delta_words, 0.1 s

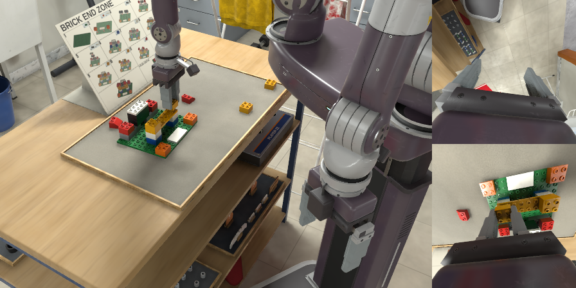R -122 739 1119, 1 100 0, -43 0 -90, 30. L 185 573 479, 0 100 0, 49 0 -87, 94. Base. Camera 832, 1 62 78, 100 -1 0

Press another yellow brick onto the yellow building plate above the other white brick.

R right 1 down 5 near 1 tipaway 0 close 9 L right 0 B500500500
